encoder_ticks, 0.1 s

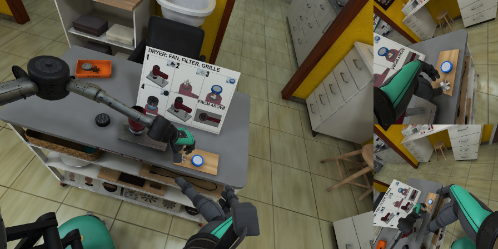R joints 60 61 -29 124 -107 78 -66, 483 -147 380, 25 83 -50, 78 -48 -39, 96, tips 15 -12 123, 21 106 124, 4 106 125, -13 107 122, -28 104 102. L joints 84 28 -96 80 51 -57 61, 611 67 76, 0 1 -100, -100 9 0, 24, tips 15 -27 125, 24 -66 126, 7 -66 126, -10 -40 66, -22 -39 60. Torso joints 324. Base. Camera 322 -208 760, 44 44 -79, 83 -53 16
2726,2746,1714,3464,830,2930,1295,96,15,-12,123,21,106,124,4,106,125,-13,107,122,-28,104,102,3002,2361,953,2956,2630,1404,2743,24,15,-27,125,24,-66,126,7,-66,126,-10,-40,66,-22,-39,60,324,0,0,2048

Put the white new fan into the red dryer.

2725,2746,1714,3465,829,2930,1295,96,15,-12,123,21,106,124,4,106,125,-13,107,122,-28,104,102,2993,2348,930,2926,2626,1435,2749,24,15,-27,125,24,-66,126,7,-66,126,-10,-40,66,-21,-39,59,324,0,0,2048
